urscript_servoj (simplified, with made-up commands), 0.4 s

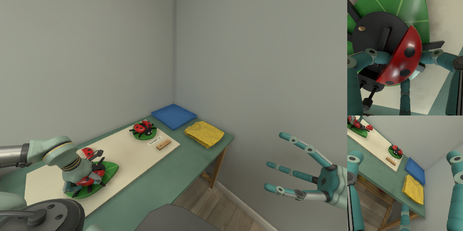R joints 33 53 -18 126 -81 57 -149, 426 -119 292, 23 97 -12, 96 -20 18, 142, tips 0 -82 147, 71 41 147, -71 41 147. L joints 60 118 -88 137 -127 71 -64, 177 512 58, 9 9 -99, 34 -94 -6, 52, tips 0 34 137, 31 -17 135, -29 -17 136. Torso joints 267. Base. Camera 102 42 585, 75 40 -53, 47 -88 0
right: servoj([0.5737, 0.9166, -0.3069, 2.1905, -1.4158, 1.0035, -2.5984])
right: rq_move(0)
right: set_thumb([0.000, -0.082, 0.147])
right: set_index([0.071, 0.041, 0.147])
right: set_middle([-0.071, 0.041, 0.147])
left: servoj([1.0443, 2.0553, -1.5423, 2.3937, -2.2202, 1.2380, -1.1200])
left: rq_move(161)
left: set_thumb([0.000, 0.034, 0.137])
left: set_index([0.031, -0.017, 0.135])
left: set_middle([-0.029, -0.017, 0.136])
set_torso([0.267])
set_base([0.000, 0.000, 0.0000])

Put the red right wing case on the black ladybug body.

left: servoj([1.0374, 2.0781, -1.4849, 2.4025, -2.1763, 1.2709, -1.1567])
left: rq_move(152)
left: set_thumb([0.000, 0.037, 0.141])
left: set_index([0.033, -0.019, 0.140])
left: set_middle([-0.032, -0.018, 0.139])
set_base([0.000, 0.000, -0.0003])
